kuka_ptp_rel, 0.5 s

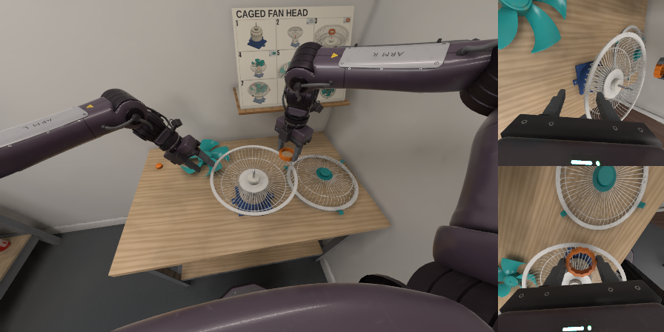R joints 125 36 -125 95 -75 26 -154, 519 -218 227, 0 0 -100, -88 -47 0, 57. L joints 98 39 -101 86 -60 31 130, 540 77 189, -7 -55 -83, -24 -80 55, 59. Torso joints 745. Base. Head -10 49. Camera 133 -13 633, 65 -11 -75, -17 -99 0

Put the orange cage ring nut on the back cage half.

R: PTP_REL {A1 2.05, A2 -12.86, A3 2.38, A4 4.44, A5 6.28, A6 4.24, A7 -0.02}
R: GRIP(47.1)
L: PTP_REL {A1 1.33, A2 -8.60, A3 -9.35, A4 -15.99, A5 7.23, A6 -0.40, A7 -19.27}
L: GRIP(86.0)
SET_torso({t1 -1.7})
